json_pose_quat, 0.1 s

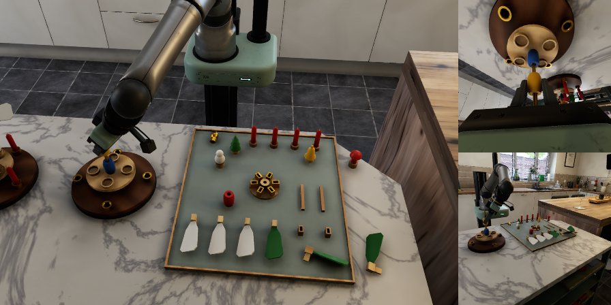R 647 -200 1012, -21 -51 -84, 93 -37 -1, 27. Base. Camera 1302 162 1699, -69 -6 -72, -9 100 0
{"arm": {"position": [0.647, -0.200, 1.012], "rotation": [0.158, 0.792, 0.539, -0.238], "gripper": 0.027}, "base": [0.000, 0.000, 0.000]}

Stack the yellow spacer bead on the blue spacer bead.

{"arm": {"position": [0.647, -0.199, 0.992], "rotation": [0.158, 0.792, 0.540, -0.237], "gripper": 0.001}}
